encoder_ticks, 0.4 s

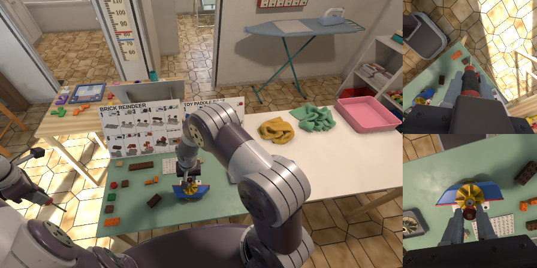R joints -25 26 45 87 -1 21 32, 391 -33 147, 1 0 -100, 10 100 0, 26. L joints 43 10 24 100 2 46 84, 330 436 333, 2 -2 -100, 78 63 0, 30. Torso joints 769. Base. Camera 18 -13 900, 63 -12 -77, -19 -98 0
1760,2349,2563,3037,2040,2286,2407,26,2540,2160,2322,3187,2069,2568,3009,30,769,0,0,2048

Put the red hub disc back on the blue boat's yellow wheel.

1755,2351,2569,3040,2045,2275,2408,23,2541,2160,2321,3187,2070,2569,3008,21,769,0,0,2048
